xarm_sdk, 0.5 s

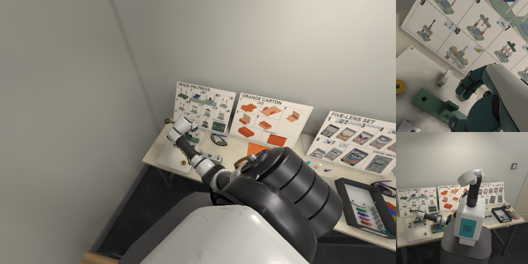R 497 -373 77, 0 0 -100, 50 -87 0, 36, tips 14 21 124, 24 73 125, 6 73 125, -10 40 66, -21 39 60. Base. Head -41 51. Camera 48 -54 763, 47 -42 -78, -66 -75 0
arm.set_servo_cartesian([496.8, -372.7, 76.8, -179.9, 0.0, 29.8])
arm.set_gripper_position(323)
arm.move_thumb(14.4, 21.2, 124.1)
arm.move_index(23.8, 72.6, 125.0)
arm.move_middle(6.1, 72.8, 125.4)
arm.move_ring(-9.9, 39.9, 65.8)
arm.move_little(-21.3, 38.6, 59.9)
base.move(0.0, 0.0, 0.0)
head.move(-41.4, 50.9)

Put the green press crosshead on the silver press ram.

arm.set_servo_cartesian([495.4, -372.8, 47.8, -180.2, -0.1, 29.3])
arm.move_thumb(14.6, 21.1, 124.2)
arm.move_index(23.8, 72.7, 124.9)
arm.move_middle(6.0, 72.4, 125.3)
arm.move_ring(-10.0, 39.9, 65.6)
arm.move_little(-21.1, 38.6, 60.0)
base.move(0.1, -0.1, 0.0)
